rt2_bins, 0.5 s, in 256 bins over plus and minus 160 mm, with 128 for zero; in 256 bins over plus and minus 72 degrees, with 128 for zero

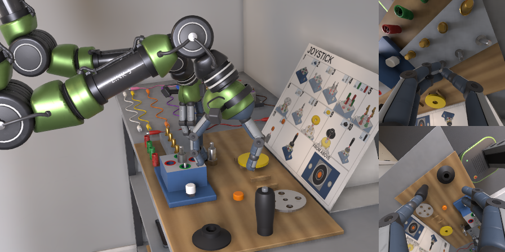R 519 -279 181, -7 3 -100, -86 50 7, 76, tips 0 -47 146, 12 46 147, -12 46 147. L 558 130 67, 1 -14 -99, 66 74 -10, 0, tips 0 7 145, 12 -10 147, -12 -4 145. Base. Camera 272 -1111 601, 20 91 -37, 97 -23 -6

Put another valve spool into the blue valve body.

0 128 128 128 128 128 128 99 128 128 128 128 128 128 128 128 128 126 119 159 128 128 133 254 128 128 128 128 128 128 128 128 128 128 128 128
